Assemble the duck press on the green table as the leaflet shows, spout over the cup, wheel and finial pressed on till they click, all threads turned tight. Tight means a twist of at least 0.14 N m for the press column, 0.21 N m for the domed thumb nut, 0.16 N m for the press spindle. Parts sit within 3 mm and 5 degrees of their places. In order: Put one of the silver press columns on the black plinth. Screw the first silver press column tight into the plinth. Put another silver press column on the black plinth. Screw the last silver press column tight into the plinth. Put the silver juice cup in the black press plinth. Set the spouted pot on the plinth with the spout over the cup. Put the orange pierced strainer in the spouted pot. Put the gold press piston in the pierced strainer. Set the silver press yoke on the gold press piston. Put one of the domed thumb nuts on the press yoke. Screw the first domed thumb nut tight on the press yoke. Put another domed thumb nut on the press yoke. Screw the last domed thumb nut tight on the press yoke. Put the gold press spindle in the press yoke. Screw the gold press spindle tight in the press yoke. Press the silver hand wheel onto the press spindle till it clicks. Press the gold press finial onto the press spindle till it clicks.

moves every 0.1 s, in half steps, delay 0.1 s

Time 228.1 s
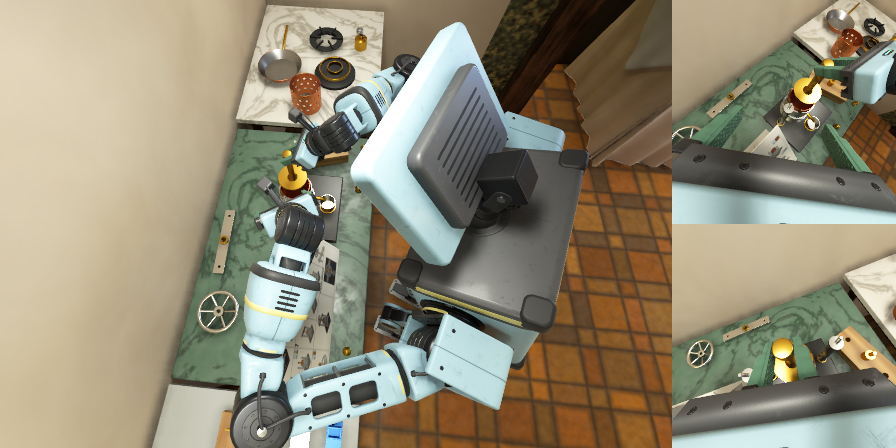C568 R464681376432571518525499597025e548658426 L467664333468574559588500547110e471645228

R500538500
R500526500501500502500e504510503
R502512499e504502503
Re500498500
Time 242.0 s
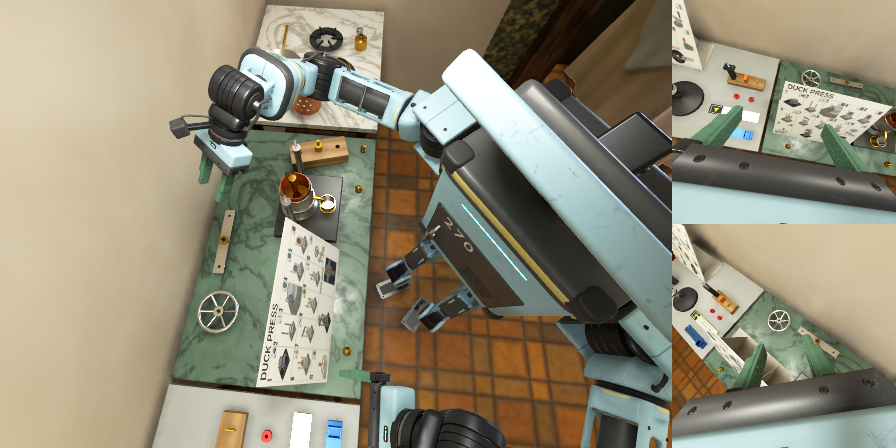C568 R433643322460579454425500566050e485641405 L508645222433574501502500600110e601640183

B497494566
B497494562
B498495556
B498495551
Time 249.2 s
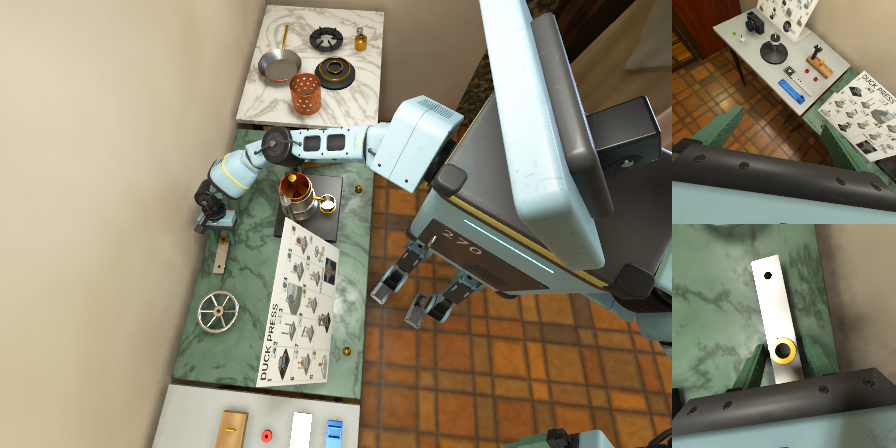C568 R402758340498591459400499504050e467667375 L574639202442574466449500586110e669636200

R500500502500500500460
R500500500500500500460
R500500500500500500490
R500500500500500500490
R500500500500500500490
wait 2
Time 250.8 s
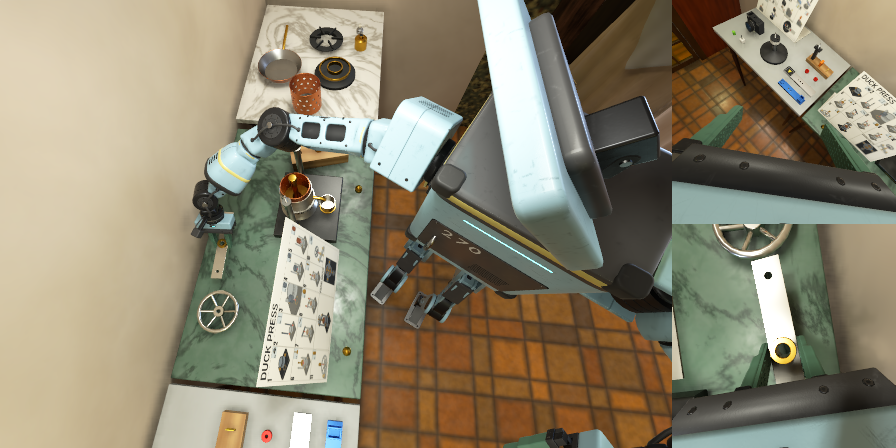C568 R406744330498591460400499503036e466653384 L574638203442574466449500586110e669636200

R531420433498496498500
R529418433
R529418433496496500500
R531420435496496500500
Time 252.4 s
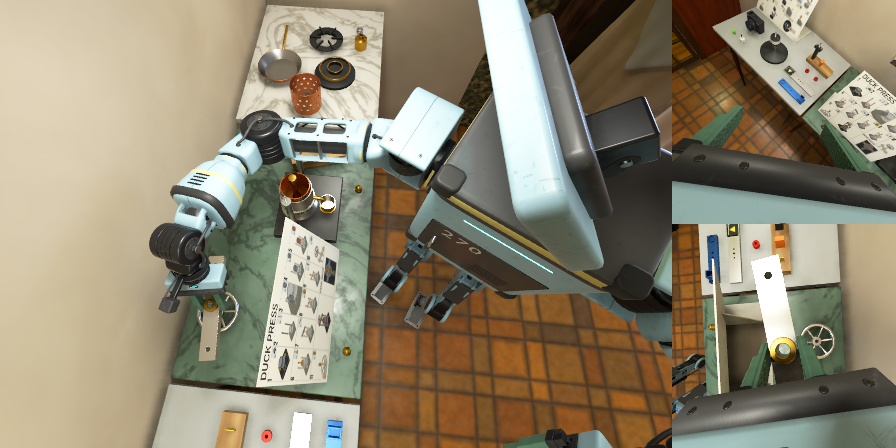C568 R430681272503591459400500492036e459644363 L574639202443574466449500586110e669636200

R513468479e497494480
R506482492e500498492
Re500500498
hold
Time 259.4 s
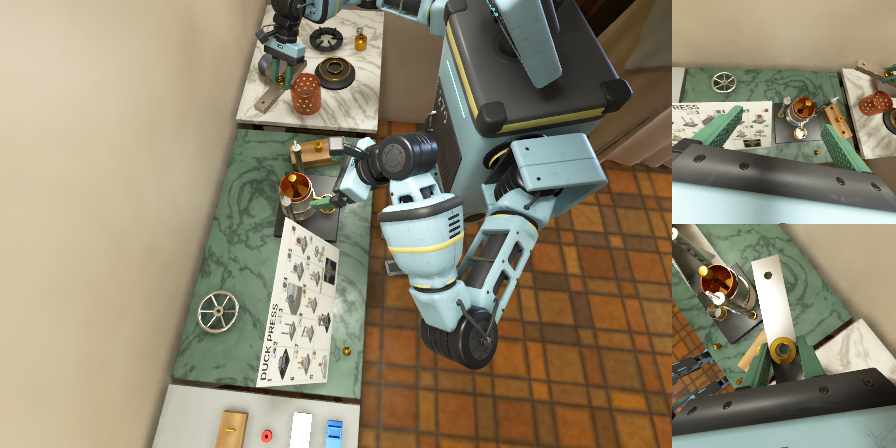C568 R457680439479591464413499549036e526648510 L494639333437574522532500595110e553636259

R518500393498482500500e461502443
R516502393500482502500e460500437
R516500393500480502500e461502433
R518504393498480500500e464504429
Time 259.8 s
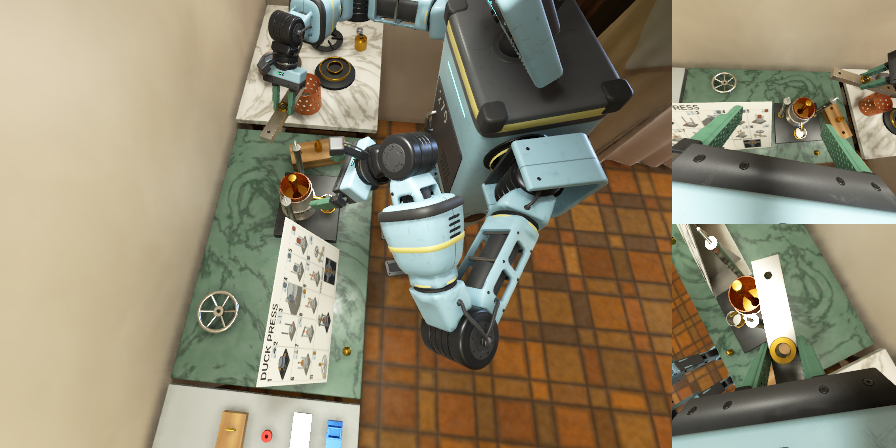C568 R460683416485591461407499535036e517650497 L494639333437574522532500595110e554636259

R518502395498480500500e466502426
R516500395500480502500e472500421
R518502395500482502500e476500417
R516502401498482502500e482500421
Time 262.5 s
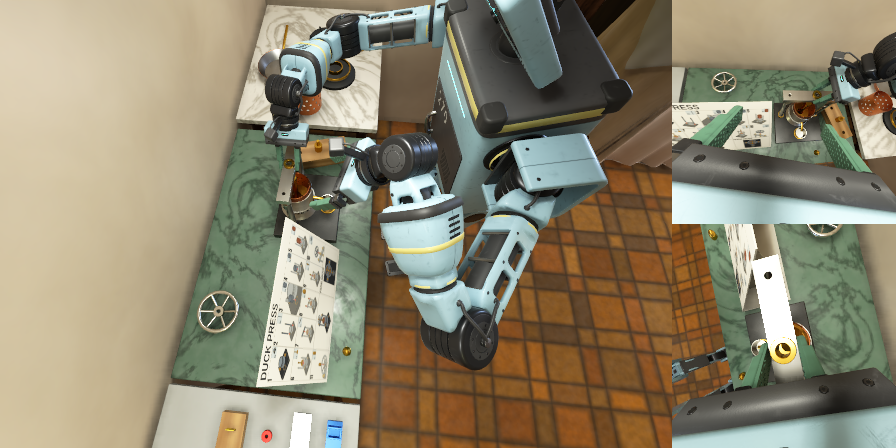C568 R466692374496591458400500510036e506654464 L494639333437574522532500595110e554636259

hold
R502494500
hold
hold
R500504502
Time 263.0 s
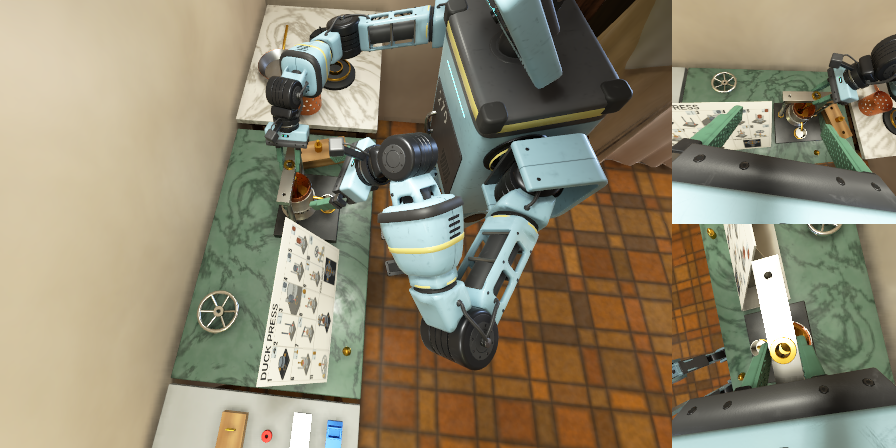C568 R466693374496591458400500510036e506654464 L494639333437574522532500595110e554636259

R500516502
R502518502
R502508500
R502502500
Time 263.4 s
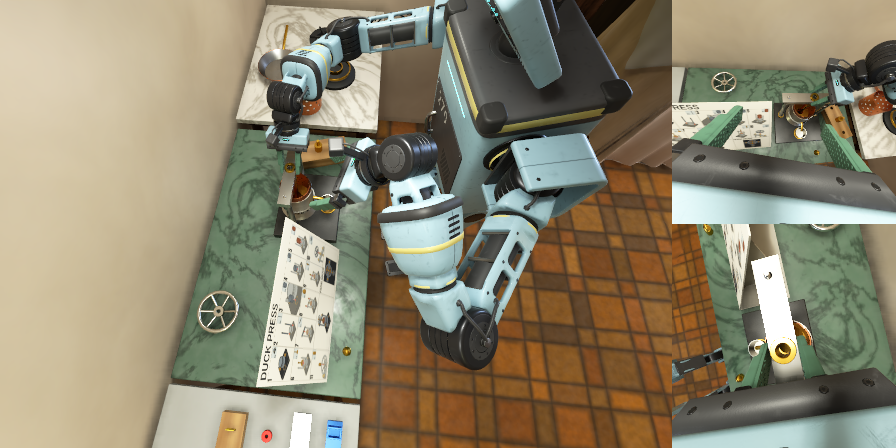C568 R466697375496591458400500510036e507656464 L494639333437574522532500595110e554636259

R502500500
R502498500
hold
hold
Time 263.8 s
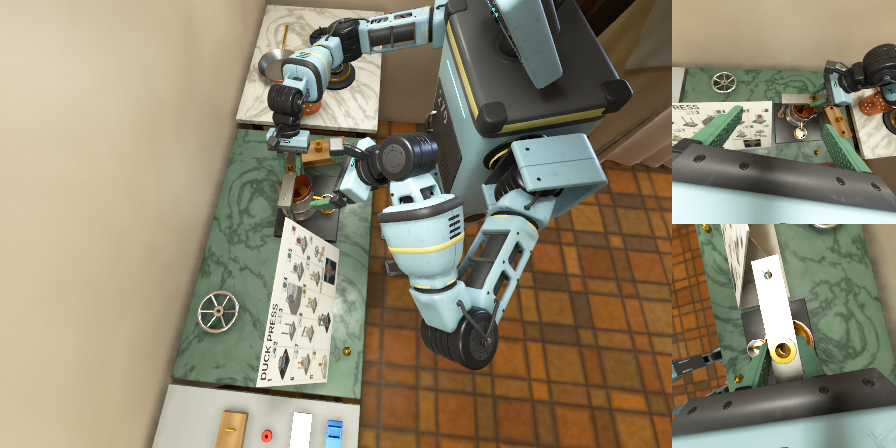C568 R466698374496591458400500510036e507657463 L494639333437574522532500595110e554636259

R502500500500500498514 L504510493500498498500
R500498500 L504522480499494496495
R502490502 L506544462498490491500
R501480504500500500500 L509562449496486489493
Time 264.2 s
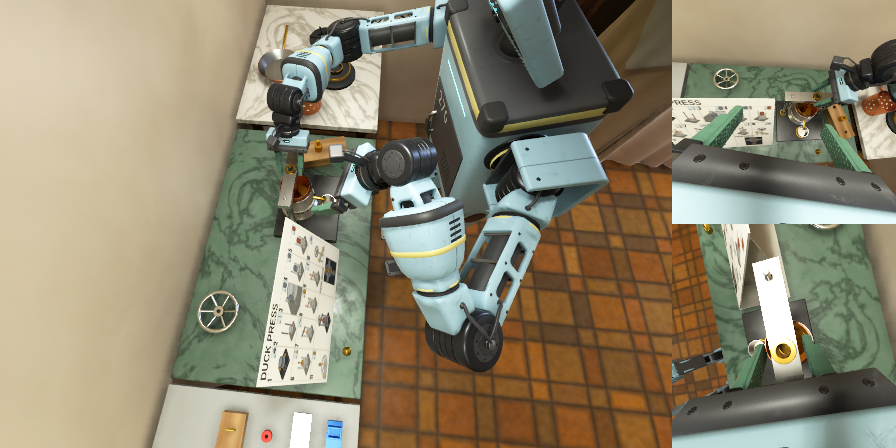C568 R466698374496591458400500509050e507657463 L494642330438576520530500596105e555637258

R501458506 L511574439497482487495
R501440513498502500500 L512580433497480483493
R504426529492520500500 L512584431495480483494
R505420544485538503500 L512584431495480483494
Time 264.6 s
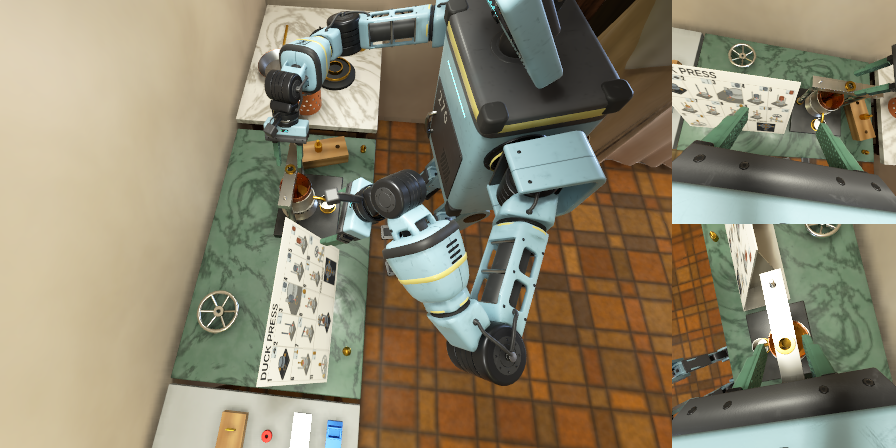C568 R467685378493590456401500516050e506652468 L497662314446584508514500599094e569643252

R505416556483546505500 L514584433497480483500
R506416560482548507500 L514584433499480484495
R506418560482548507500 L512584433499480484500
R504420560484548509500 L512584431500480482495
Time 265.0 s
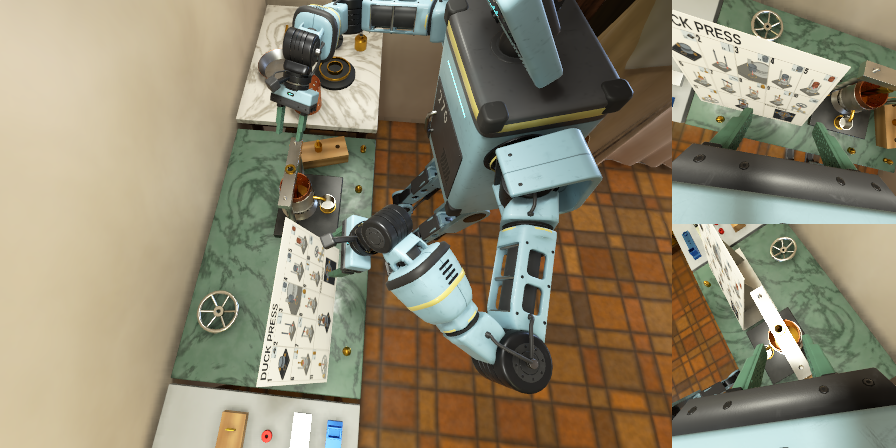C568 R468667390472582450413500550050e510647485 L499681299457590500499500600084e579645249

R502426558486546509500 L512582431501480484500
R504434552488540508500 L514582433501480484494
R503454535492528507500 L514582433502480482500
R500470520495516505500 L512582433501480484495
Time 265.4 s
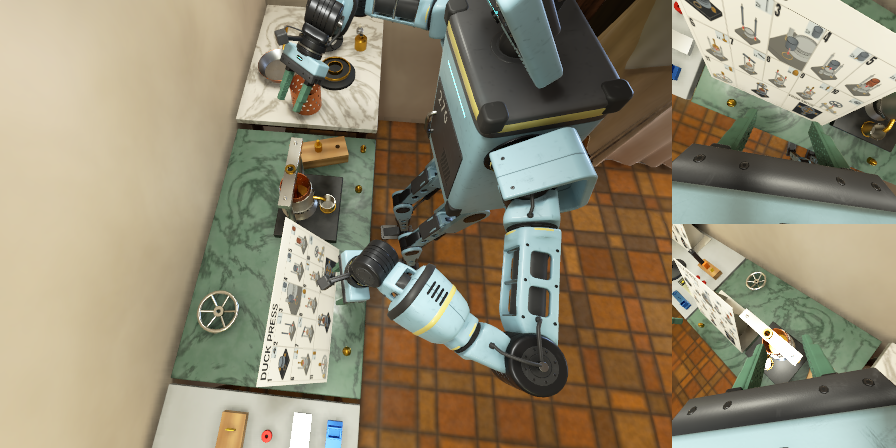C568 R469653401452575455431500573050e514642494 L502699284470595495484500599073e585646248

R498488510498508502500 L512582431503478484500
L512582431503478484495
L514582433503480484500e496508501
L513582435505480485495
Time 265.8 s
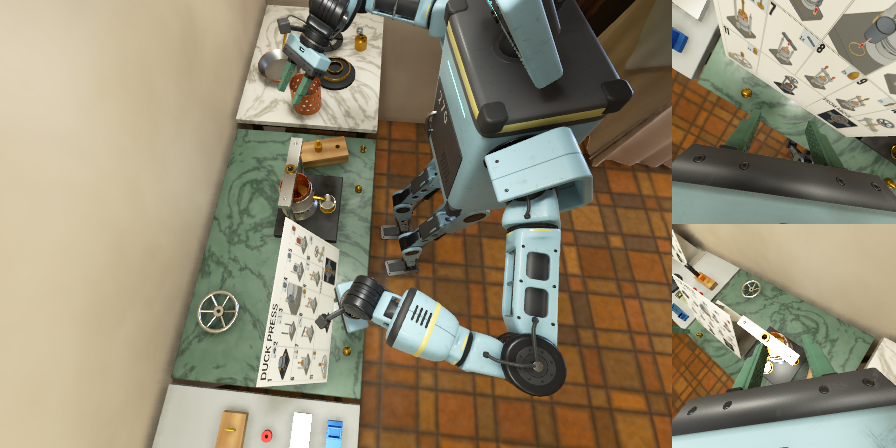C568 R468651403450574456434501575050e514642495 L505715271481598494470500595063e586648248

L511580435505480485500
L513580435505480485496
L513576439507480487500
L509566447506482489500
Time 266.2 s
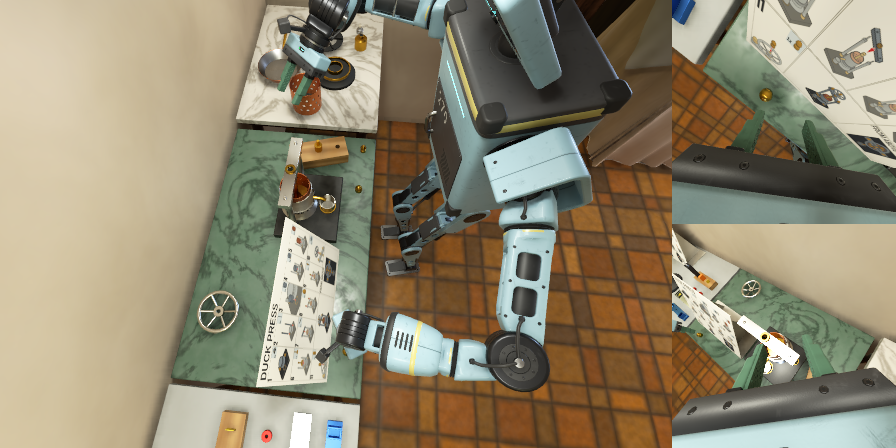C568 R468651402450574456434501575050e514642495 L508735255495600498454500589054e582654250

L506548462504488491500
L503528476501494494500
L502512488
hold
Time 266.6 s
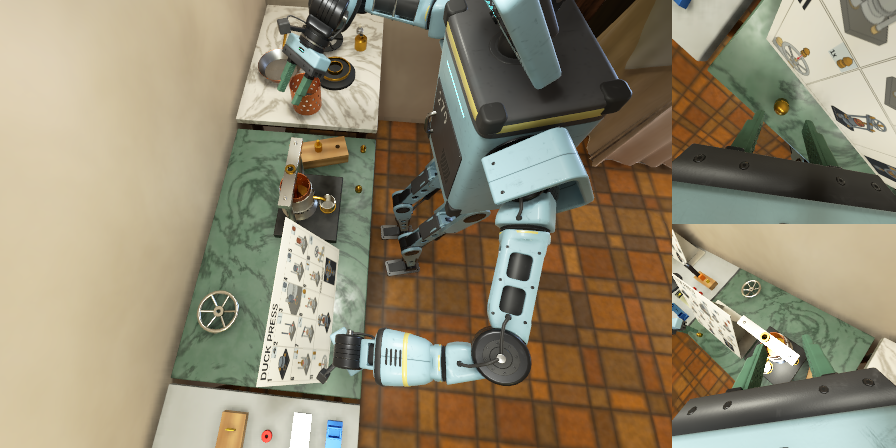C568 R468651402450574456434501575050e514642495 L509743249500600500449500586054e579657251

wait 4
R500500500
hold
hold
L500508500500498500500
L502518498
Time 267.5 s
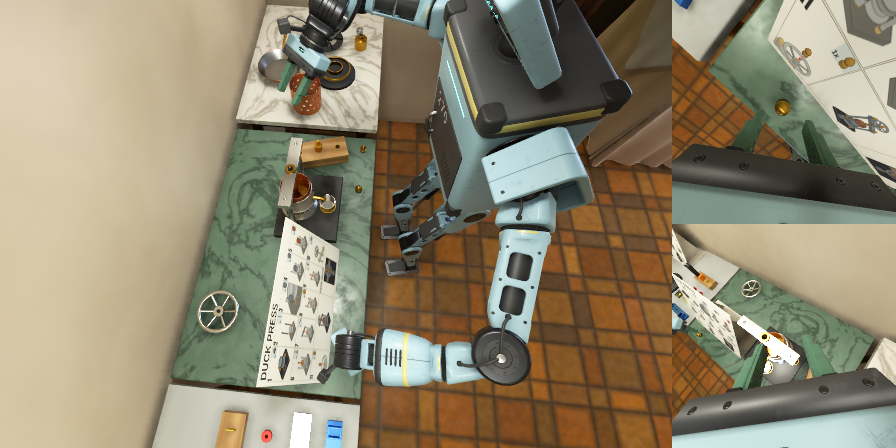C568 R468651402450574456434501575050e514642495 L509743249500600499448501586054e579658251

L502536498
L500546498
L500548498
L500542498
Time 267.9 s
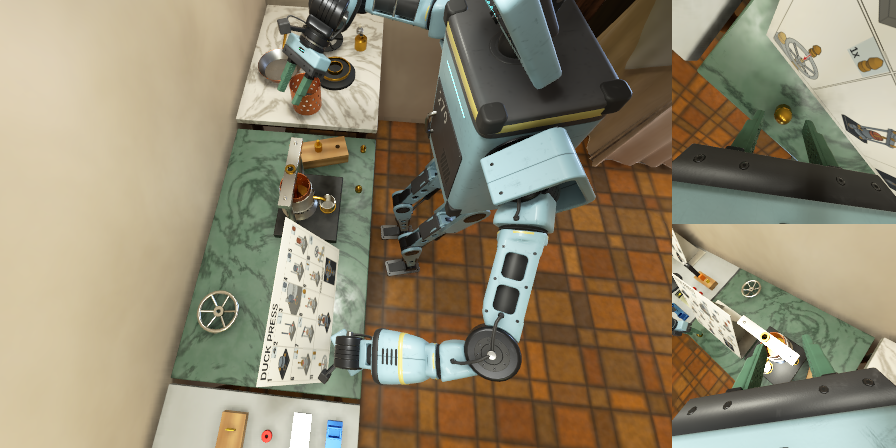C568 R468651402450574456434501575050e514642495 L509752248500600499448501585054e577662253

R500500500 L500532500
L500522500
L500512500
hold
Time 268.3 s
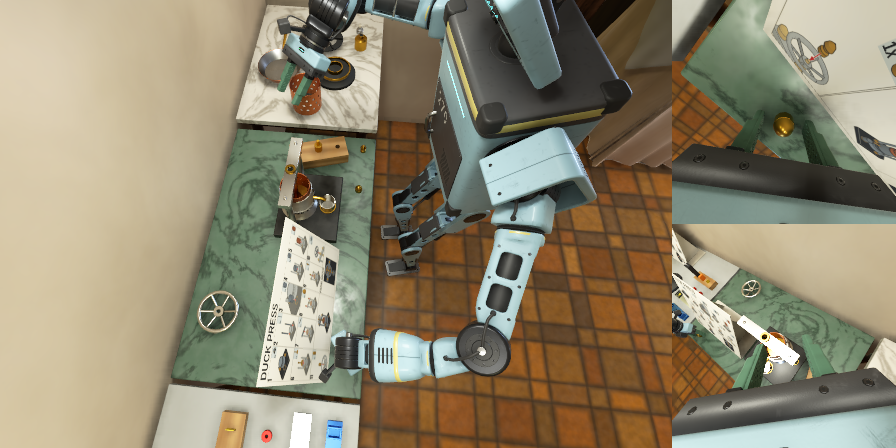C568 R468651402450574456434501575050e514642495 L509757248500600499448501586054e576664254

hold
L500498500500500500496
hold
L500500500500500500496
L500500500500500500496
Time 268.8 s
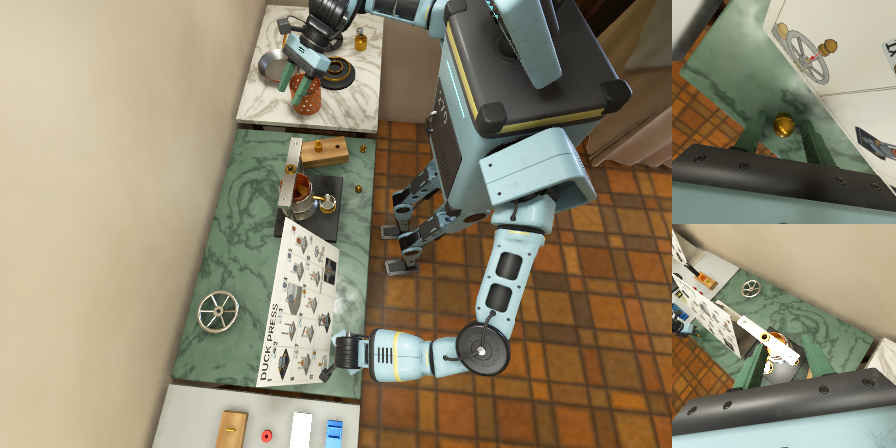C568 R468651402450574456434501575050e514642495 L509757248500600499448501586050e576664254

L500500500500500500496
L500500500500500500496
L500500500500500500496
L500500500500500500496
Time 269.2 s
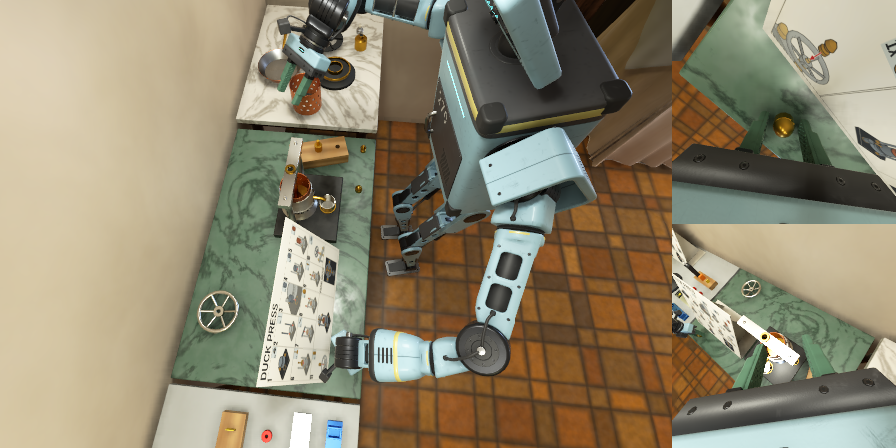C568 R468651402450574456434501575050e514642495 L509757248500600499448501586039e576665254

L500500500500500500496
L500500500500500500496
L500500500500500500496
L500500500500500500496
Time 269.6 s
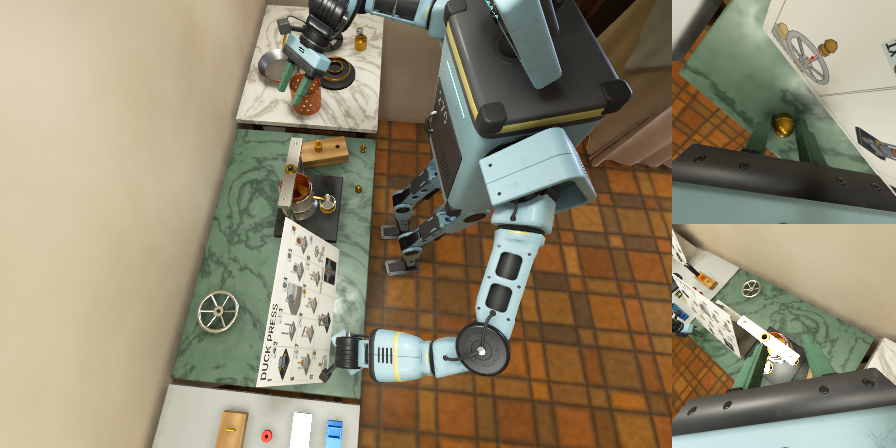C568 R468651402450574456434501575050e514642495 L509757248500600499448501586031e576665254

L500500500500500500496
L500500500500500500496
L500500500500500500496
hold
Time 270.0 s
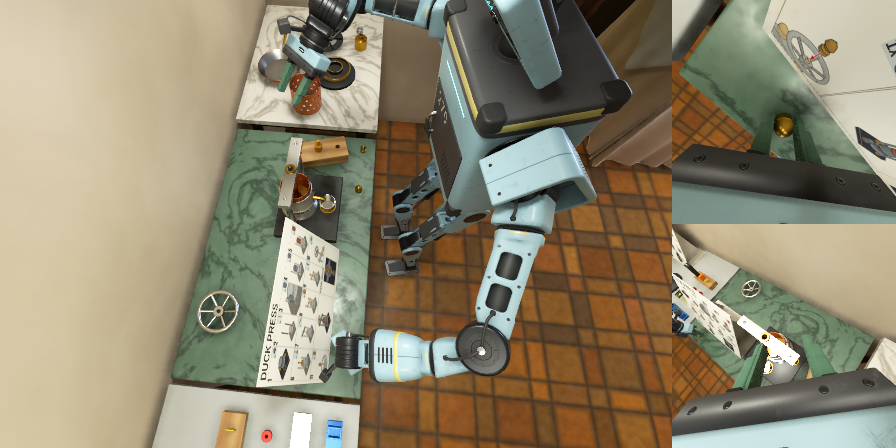C568 R468651402450574456434501575050e514642495 L509757248500600499448501586026e576665254

L500500500500500500496
L500500500500500500505
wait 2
L500486502
L497472505500498500500
L489450522500492502500
L481436541500488500500
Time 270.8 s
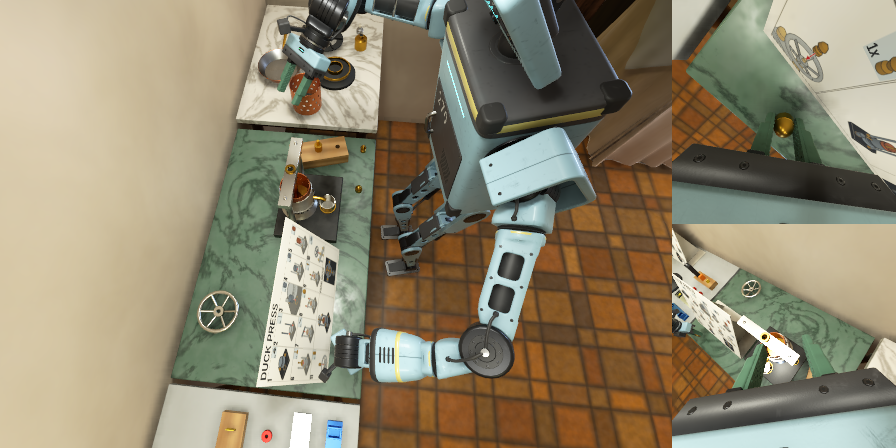C568 R468651402450574456434501575050e514642495 L509753249500600499447501585026e576663254

L475422552500484500500
L471418559502482500500
L473418562500480498500
L472418564500480498500
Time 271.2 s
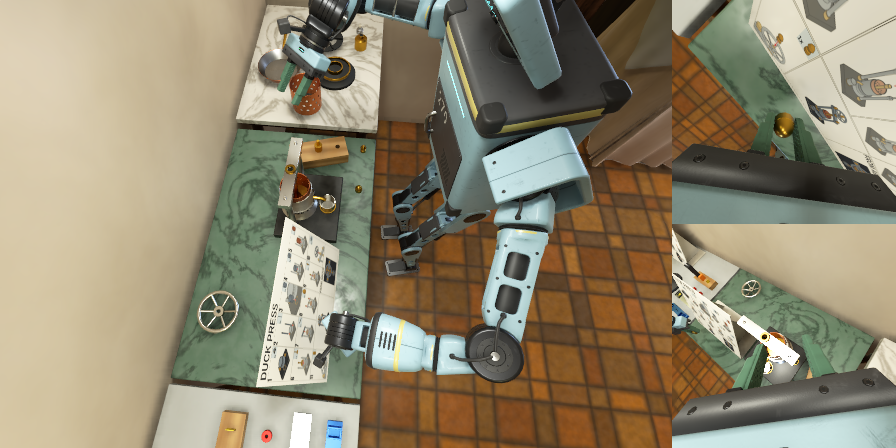C568 R468651402450574456434501575050e514642495 L503734263499600499435500576026e576658252

L471418563500482500500e473482505
L471418563500482500500
L471416563500480498500
L473420562500480498500
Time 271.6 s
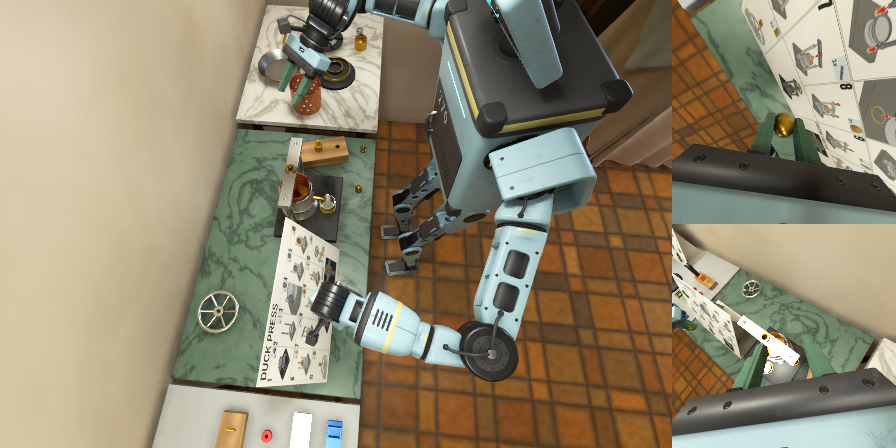C568 R468651402450574456434501575050e514642495 L496716277500600499424500566026e569654254

L471418563500482500500
L470418565500482500500
L470424567500480500500
L467432573500480500500
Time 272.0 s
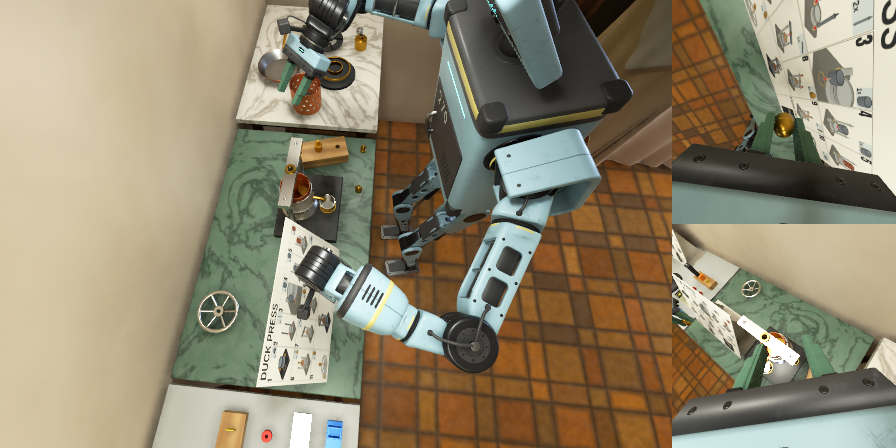C568 R468651402450574456434501575050e514642494 L491700290499600499417500555026e561653257

L463442580502480500500
L460452586502480500500
L459466591500480500500e430482553
L456480593500482500500e431474555
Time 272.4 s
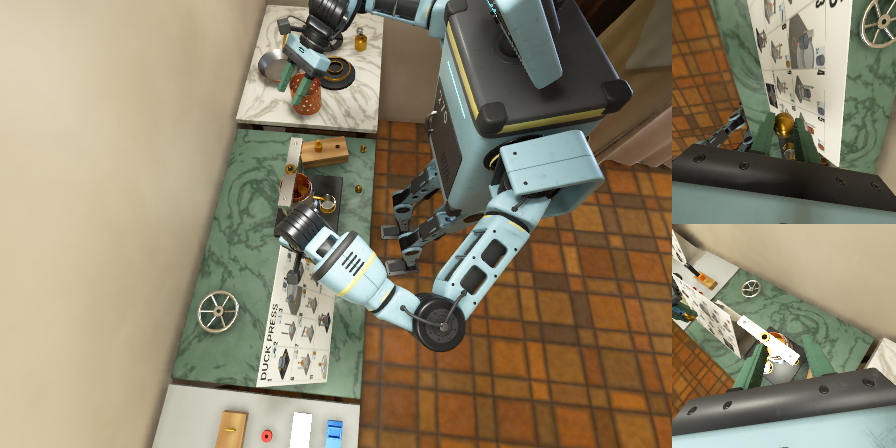C568 R468651402450574456434501575050e514642494 L482688310500600500408500540026e543650269

L456490595500480500500e436484562
L455498597500480500500
L456496595500480502500
L456498595502480502500
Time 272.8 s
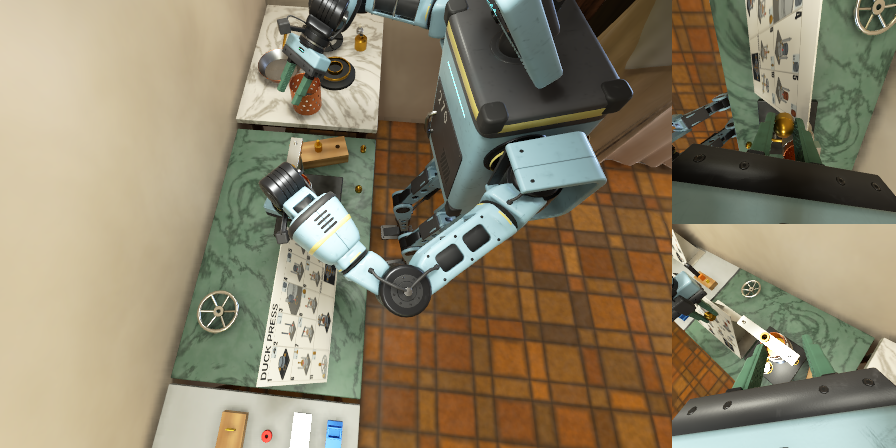C568 R468651402450574456434501575050e514642495 L473687329500600500404500528026e533648280

L459500590502482502500
L463500578500484502500
L474500556500488500500
L485498534500494500500
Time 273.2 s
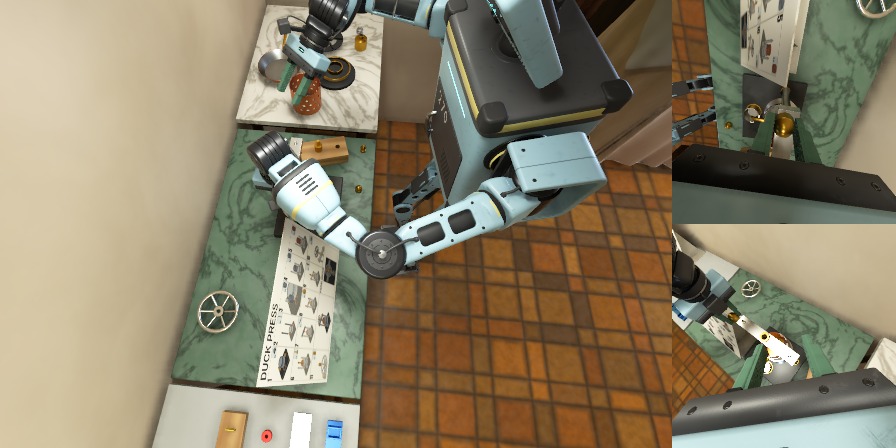C568 R468651403450574456434501575050e514642495 L464687347500600500401500515026e523647297

L493498513
hold
hold
L500500500
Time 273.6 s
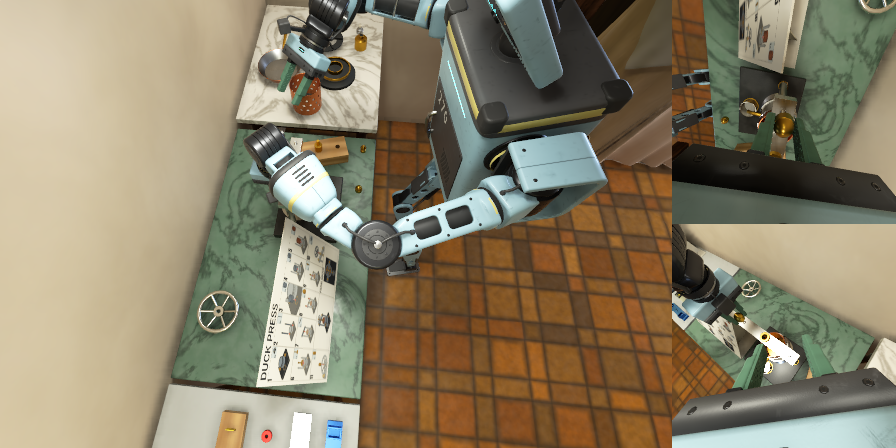C568 R468651402450574456434501575050e514642495 L463686350500600500401500513026e521647302

hold
L500504500
L502508500
L502510500
L500510500
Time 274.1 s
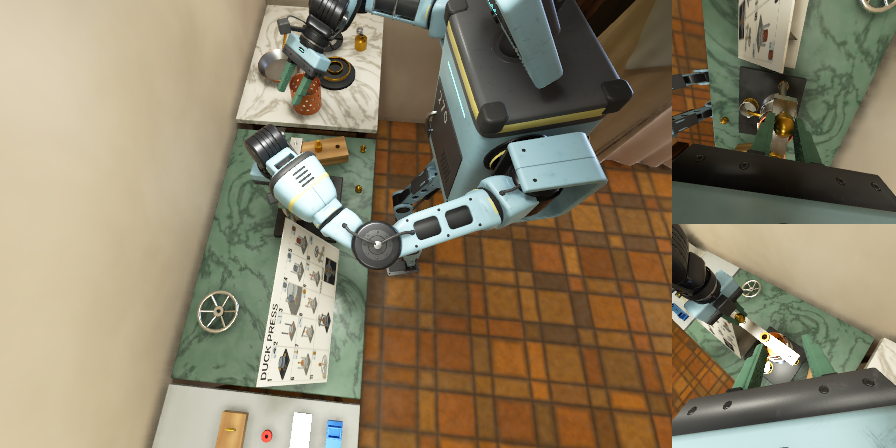C568 R468651402450574456434501575050e514642495 L463688350500600500401500513026e521648301

L500510500
L500510500
L500510500
L500510500
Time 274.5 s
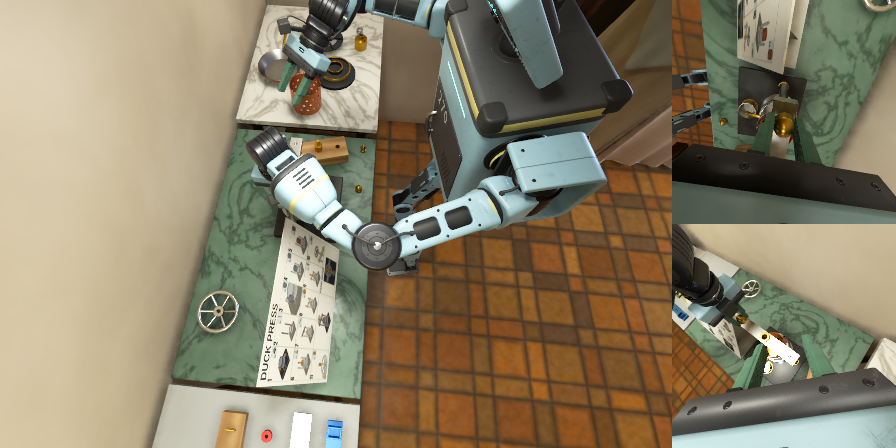C568 R468651402450574456434501575050e514642495 L463690350500600500401500513026e521648301

L500514500
L500500500
R498500500
hold
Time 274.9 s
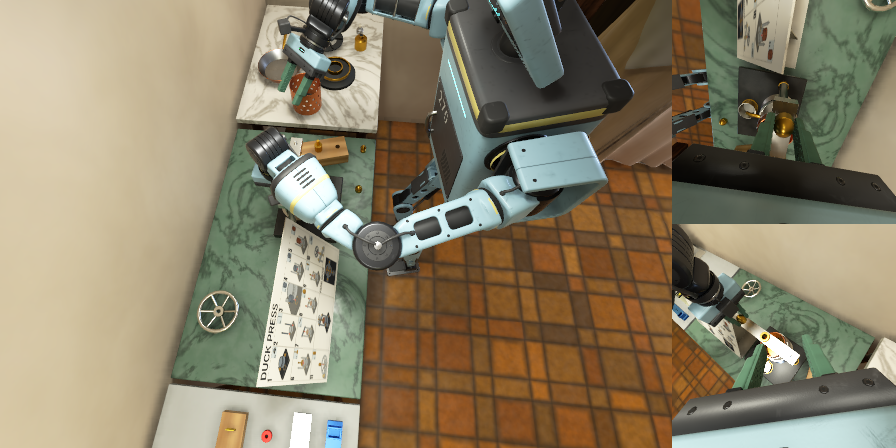C568 R468652402450575456434501575050e514642495 L463690350500600500401500513026e521648302

hold
hold
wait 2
L500502500
L500504500502498500500
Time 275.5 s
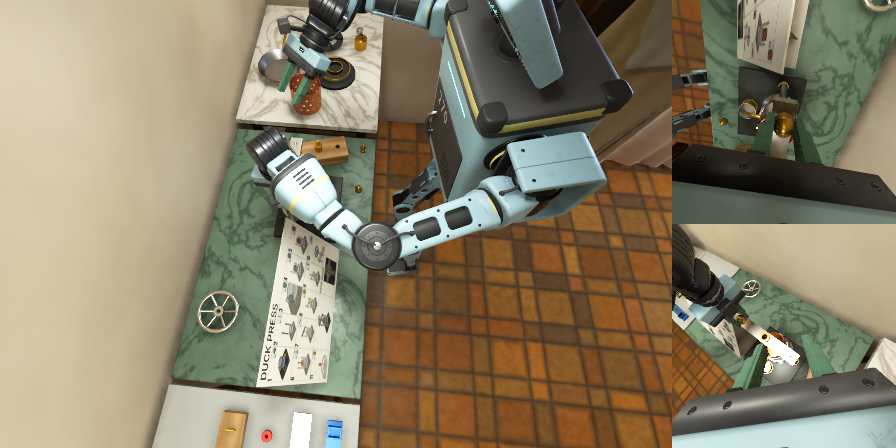C568 R468651402450574456434501575050e514642495 L463690350500600500401500513026e521648301

L500506500
L500506500500500500500
hold
hold
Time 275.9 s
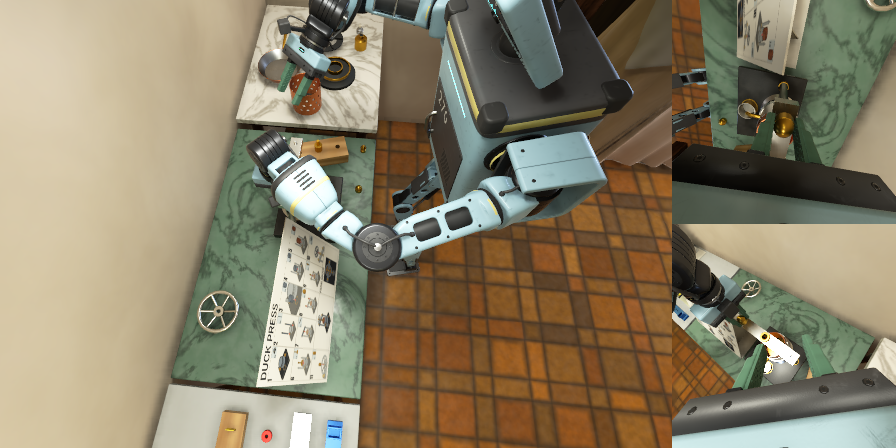C568 R468651402450574456434501575050e514642495 L463691350500600500401500513026e521649301

L500500502
L500504502
L500506502
L500506500
L500506500
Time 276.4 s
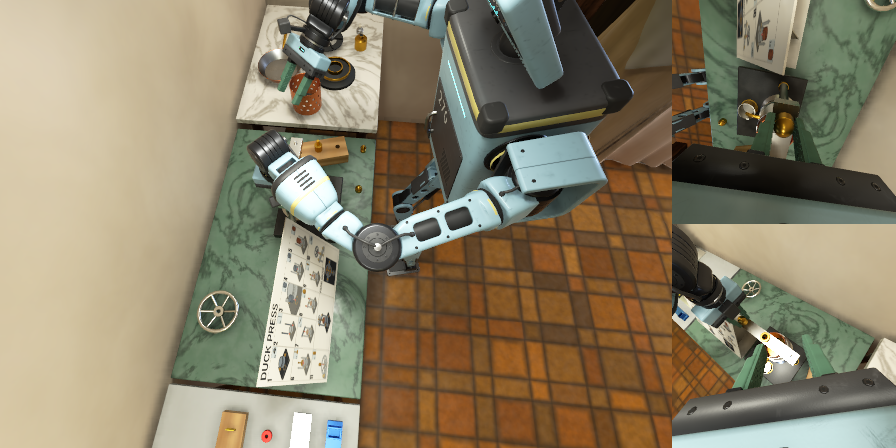C568 R469651402450574456434501575050e514642494 L464692350500600500401500512026e521649301

hold
L500508500
L500508500500500498500
hold
L500506500
hold
L500506500498500498500
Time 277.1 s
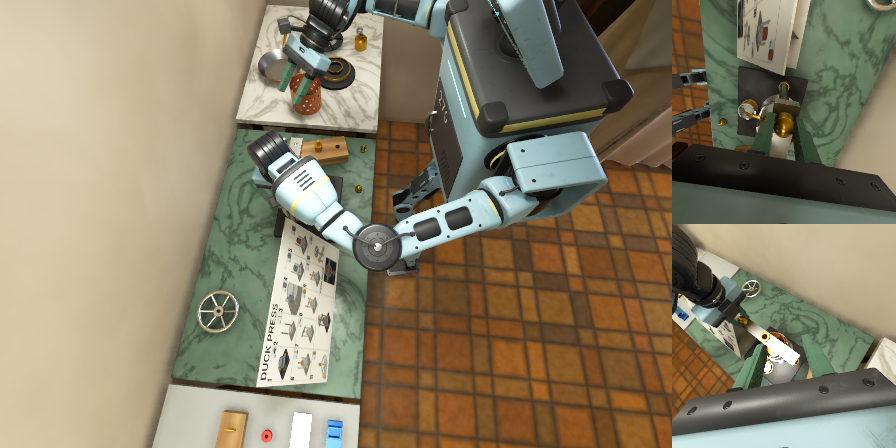C568 R469651402450574456434501575050e514642495 L463692350500600500401500512026e521649301

R498500500 L498500500500500500500
hold
R500500500
hold
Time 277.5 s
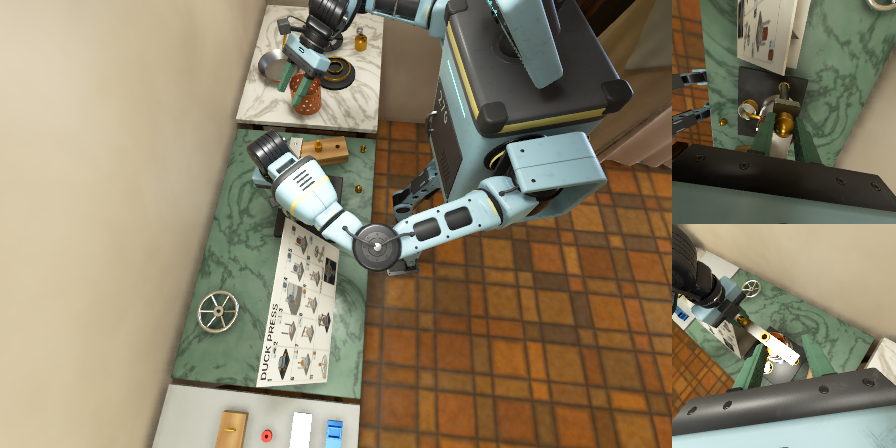C568 R468651402450574456434501575050e514642494 L463692350500600500401500513026e521649301

hold
L500500500500546500507
L500500500500592500500
L500500500500608500500
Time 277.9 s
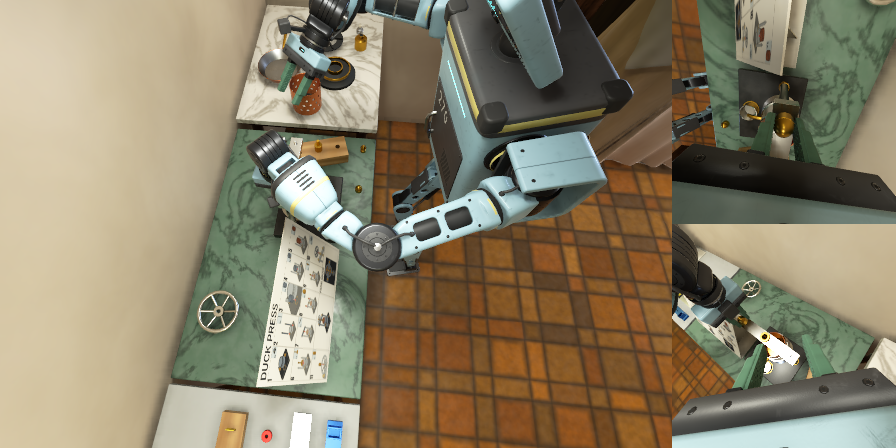C568 R468651402450574456434501575050e514642495 L463692350500600500407500535026e521648301

L500500500500604500500
L500500500500578500500
L500500500500552500500
L500500500500540500500
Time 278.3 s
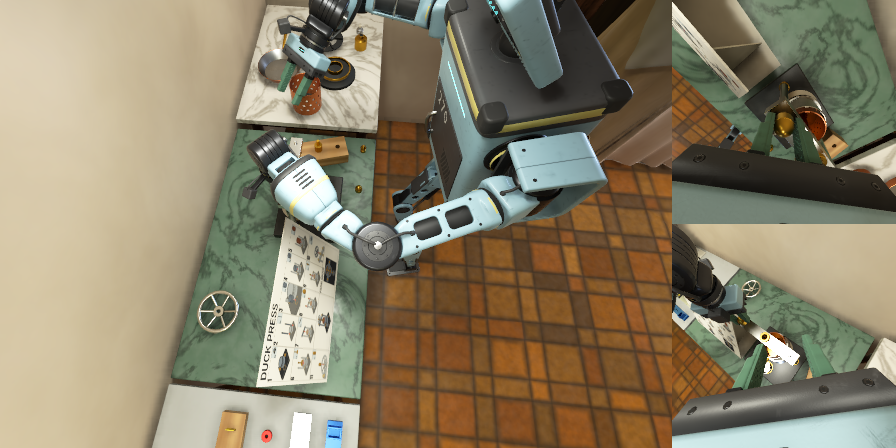C568 R468651402450574456434501575050e514642495 L463692350500600500445500583026e521647301

L500500500500536500500
L500500500500536500500
L500500500500540500500
L500500500500566500500
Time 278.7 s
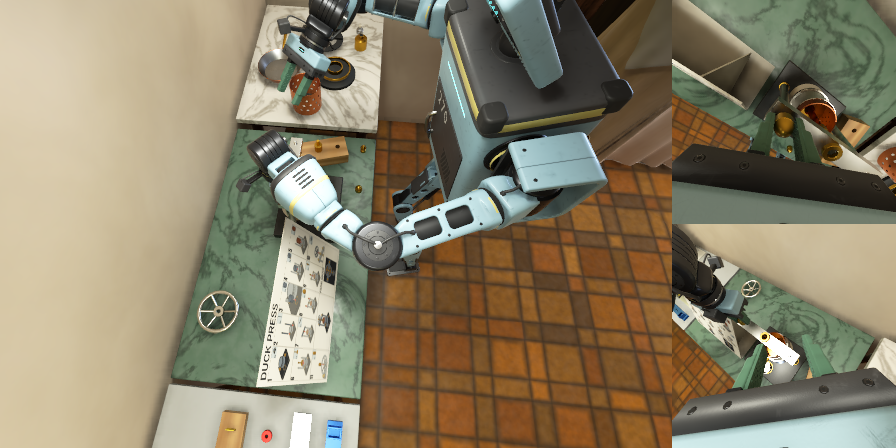C568 R468651402450574456434501575050e514642495 L463692350500600500475500597026e521647300

L500500498500594498500
L500500498500608498500
L500500498500610500500
L500500498500610500500
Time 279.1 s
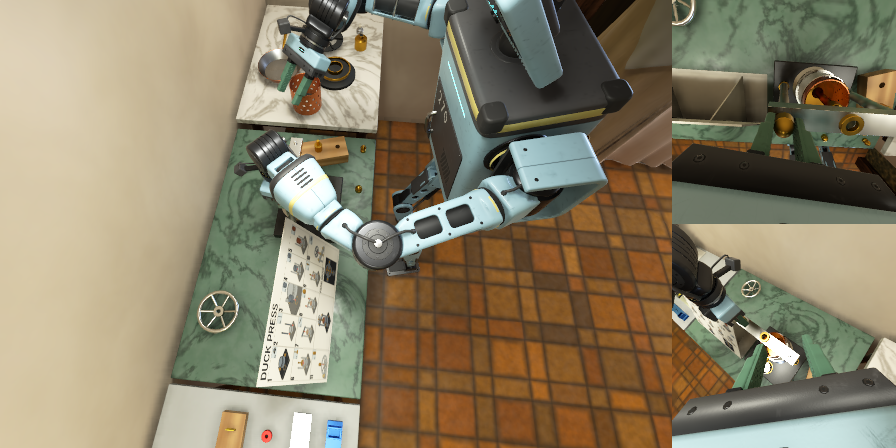C568 R468651403450574456434501575050e514642495 L463692350500600500544500590026e521645300

L500502498500604500500
L500500498500578500500
L500500498500552500500
L498500498500538500500
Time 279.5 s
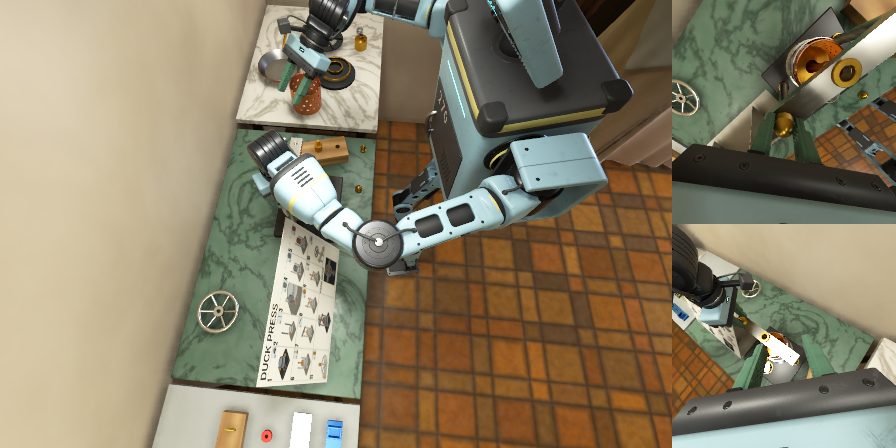C568 R468651403450574456434501575050e514642495 L463692350500600500590500543026e521644300

L498500498500536500500
L500500498500536500500
L498502498500540500500
L498502498500566500500
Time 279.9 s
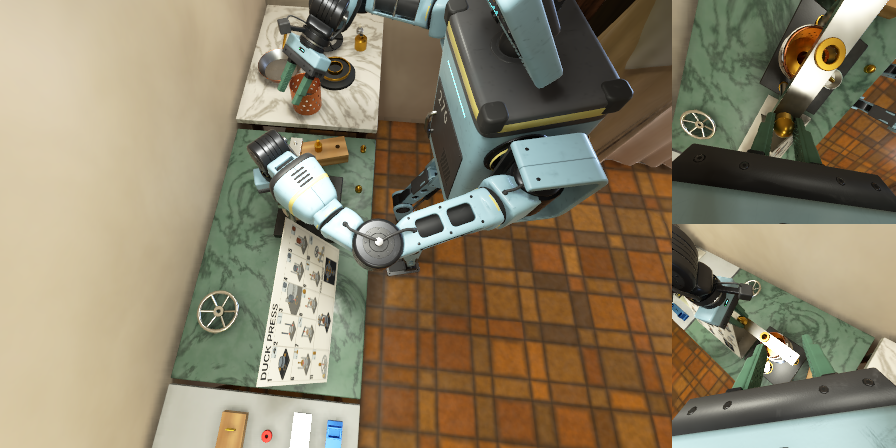C568 R468651403450574456434501575050e514642495 L463692350500600500599500516026e521644300

L500502498500594500500
L498502498500606500500
L498502498500604498500
L498502498500580500500
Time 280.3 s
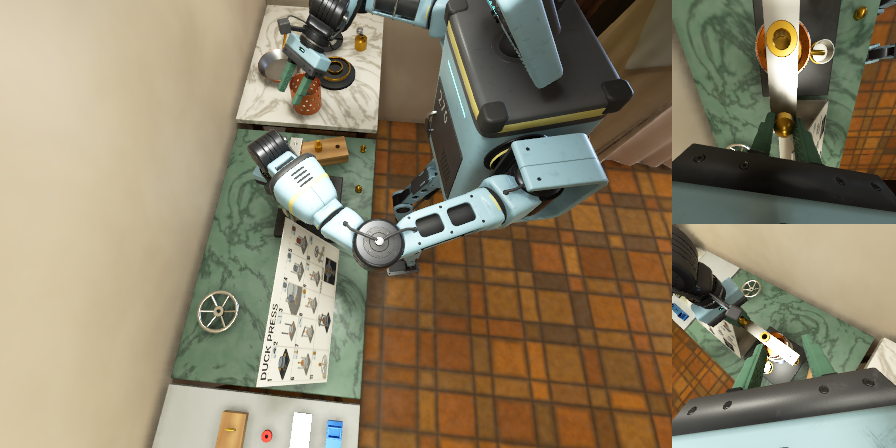C568 R469651402450574456434501575050e514642495 L464692350500600500590501457026e521643300

L498502498500552500500
L498502498500538500500
L498502498500536500500
L498502498500536500500
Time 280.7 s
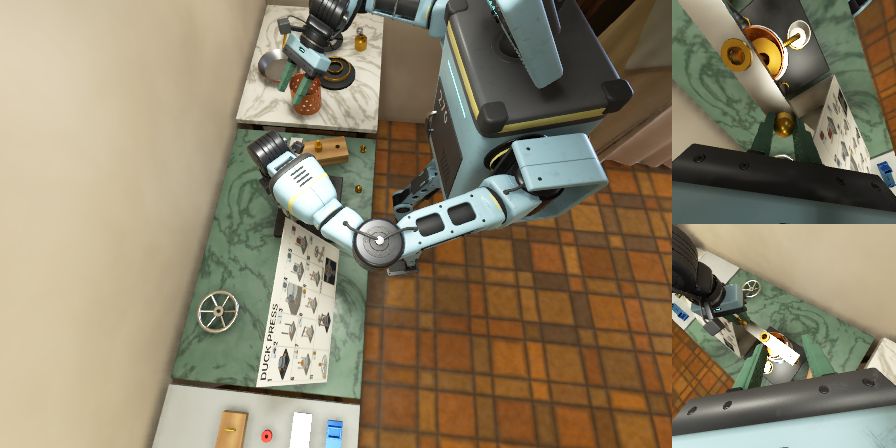C568 R469651403450574456434501575050e514642495 L464692350500600501559501419026e521642299

L498502498500540500500
L498502498500566500500
L498502498500594500500
L498502498500608500500
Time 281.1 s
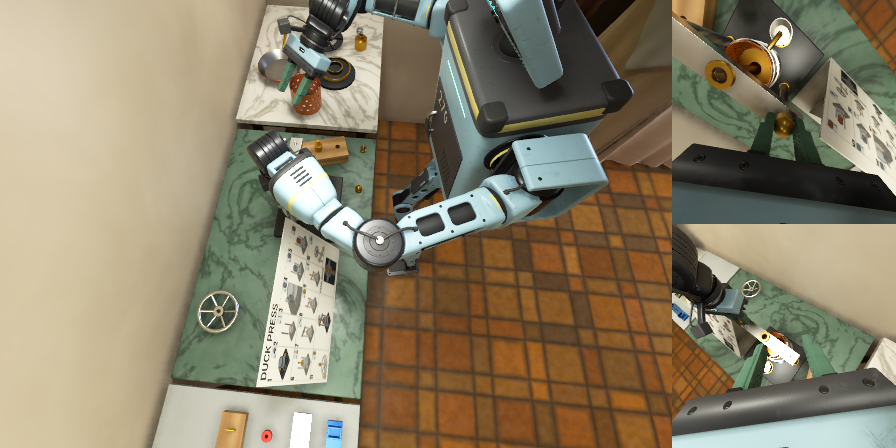C568 R469651403450574456434501575050e514642495 L464692350500600501519501402026e521642299

L498502498500602500500
L498502500500562500500
L498502500500522500500
hold
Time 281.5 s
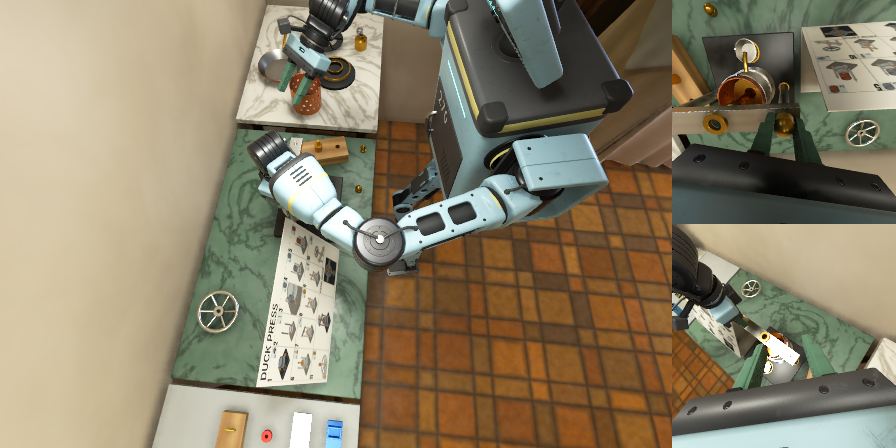C568 R469651402450574456434501575050e514642495 L464692350500600500461500408026e521641299

hold
L500500500500500500500
hold
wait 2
L498500500500500500513
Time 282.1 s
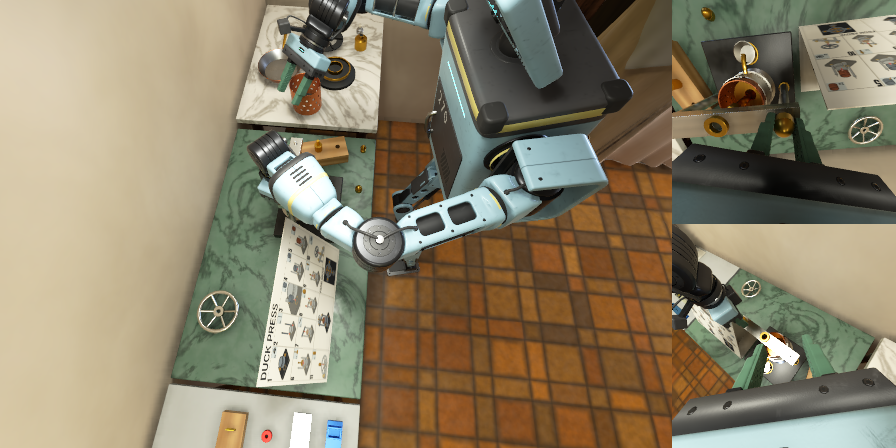C568 R468651402450574456434501575050e514642495 L464692350500600500460500408026e521641299

hold
hold
hold
L502500500500496500500
